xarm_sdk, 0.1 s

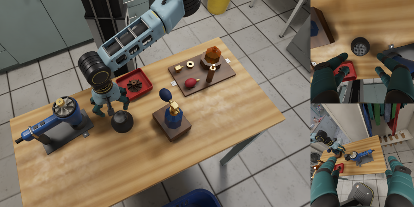R 415 -280 411, 58 56 -60, 44 -83 -34, 112, tips 19 -66 131, 19 66 131, -19 66 131, -19 -66 131. L 506 156 155, -1 0 -100, 39 -92 0, 64, tips 18 40 131, 19 -40 131, -19 -40 131, -19 40 131. Base. Camera 833 353 824, -46 -6 -89, -7 100 -4
right.set_servo_cartesian([414.5, -280.3, 411.5, -150.2, -46.7, 5.6])
right.set_gripper_position(850)
right.move_thumb(18.6, -65.8, 131.2)
right.move_index(18.6, 65.7, 131.2)
right.move_middle(-18.6, 65.7, 131.2)
right.move_ring(-18.6, -65.7, 131.2)
left.set_servo_cartesian([506.2, 156.0, 155.3, 179.9, 0.6, 22.8])
left.set_gripper_position(485)
left.move_thumb(18.3, 40.0, 131.1)
left.move_index(18.6, -40.0, 131.4)
left.move_middle(-18.6, -40.0, 131.1)
left.move_ring(-18.6, 40.3, 131.2)
base.move(0.0, 0.0, 0.0)

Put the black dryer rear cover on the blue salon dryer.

right.set_servo_cartesian([414.4, -280.5, 411.4, -150.2, -46.7, 5.6])
left.set_servo_cartesian([506.8, 164.1, 110.7, 180.1, 0.1, 36.8])
left.set_gripper_position(482)
left.move_thumb(18.3, 39.7, 131.1)
left.move_index(18.6, -40.7, 130.6)
left.move_middle(-18.6, -39.7, 131.1)
left.move_ring(-18.6, 39.9, 131.2)
